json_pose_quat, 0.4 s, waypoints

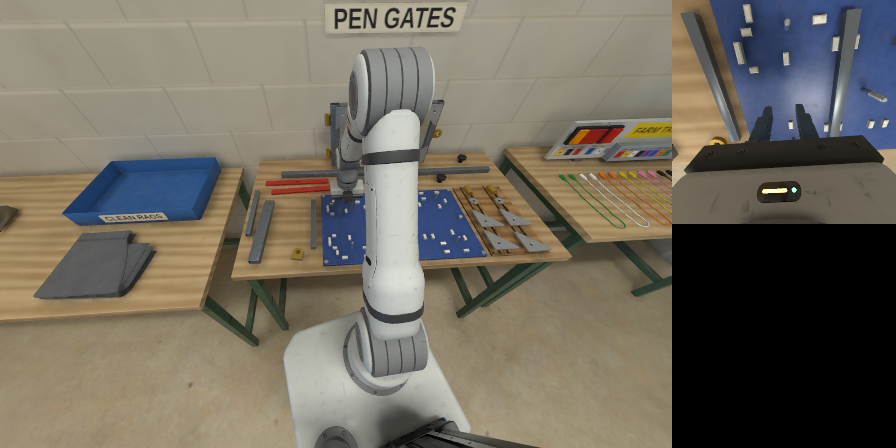R 533 -90 90, 0 -1 -100, -25 -97 1, 33. Base. Camera -4 126 708, 60 -20 -78, -31 -95 0
{"arm": {"position": [0.533, -0.090, 0.090], "rotation": [0.003, 0.992, -0.125, 0.002], "gripper": 0.033}, "base": [0.000, 0.000, 0.000]}

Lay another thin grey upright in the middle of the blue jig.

{"arm": {"position": [0.575, 0.051, 0.089], "rotation": [0.001, 0.992, -0.124, 0.001]}}
